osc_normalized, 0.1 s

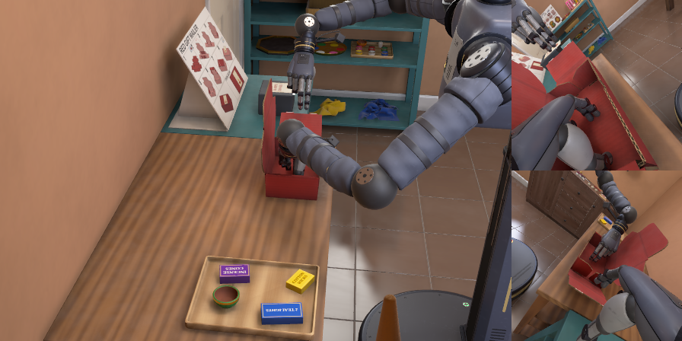R 482 -271 927, 0 9 -100, 2 100 9, 88, tips 15 -6 124, 24 97 126, 6 98 126, -10 40 66, -22 39 60. L 475 12 817, 1 0 -100, -2 100 0, 62, tips 15 -11 124, 23 -88 125, 6 -88 125, -10 -41 65, -21 -39 58. Base. Camera 361 1552 1763, 13 -85 -51, -99 -15 0

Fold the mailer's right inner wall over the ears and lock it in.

[0.001, -0.089, -0.030, 0.000, -0.001, 0.012, -0.49, -0.001, 0.000, -0.007, -0.001, -0.021, 0.001, 0.000, -0.029, 0.000, 0.000, 0.000, 0.000, 0.000, 0.000, 0.000, 0.000, 0.000, 0.000, 0.000, 0.000, 0.000, -0.42, 0.000, 0.000, 0.000, 0.000, 0.000, 0.000, 0.000, 0.000, 0.000, 0.000, 0.000, 0.000, 0.000, 0.000, 0.000, 0.000, 0.000, 0.000]
